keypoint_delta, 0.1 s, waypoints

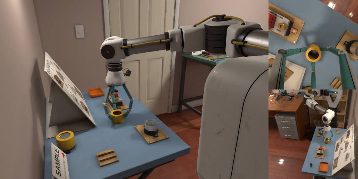R -79 394 692, 0 100 0, 36 0 -93, 53, tips 0 -32 199, 29 17 199, -29 17 199. Base. Camera 427, 0 37 93, 100 1 0

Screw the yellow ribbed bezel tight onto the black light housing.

R515439490506499487493499514t500510498i486492496m514492497 B499500500
